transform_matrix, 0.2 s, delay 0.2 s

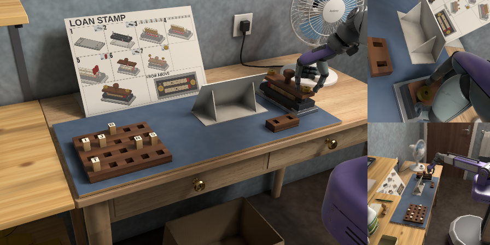R 631 -179 95, 0 -2 -100, 67 74 -1, 17, tips 15 23 122, 16 73 123, 6 36 87, -8 31 79, -18 32 71. Base. Camera -188 558 566, 80 -33 -50, -38 -93 1
matrix: -0.739 0.674 -0.002 0.631 0.674 0.739 -0.016 -0.179 -0.009 -0.013 -1.000 0.095; gripper: 0.017; thumb: 0.015 0.023 0.122; index: 0.016 0.073 0.123; middle: 0.006 0.036 0.087; ring: -0.008 0.031 0.079; little: -0.018 0.032 0.071
base: 0.000 0.000 0.000

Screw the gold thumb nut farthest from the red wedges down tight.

matrix: -0.987 -0.158 0.000 0.631 -0.158 0.987 -0.001 -0.178 0.000 -0.001 -1.000 0.096; index: 0.015 0.074 0.123; ring: -0.008 0.031 0.078; little: -0.018 0.032 0.070
